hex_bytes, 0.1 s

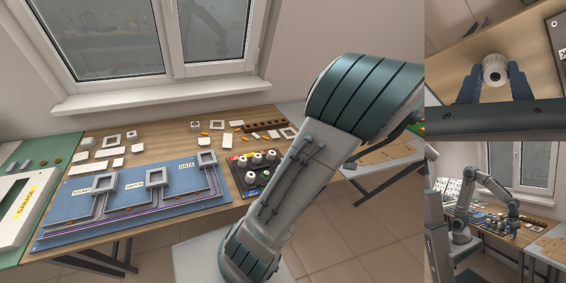R 423 518 363, 0 100 0, -100 0 10, 32. Base. Camera 550, 0 70 71, 100 0 0

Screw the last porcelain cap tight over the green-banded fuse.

80180D76D800800800FFD800800800
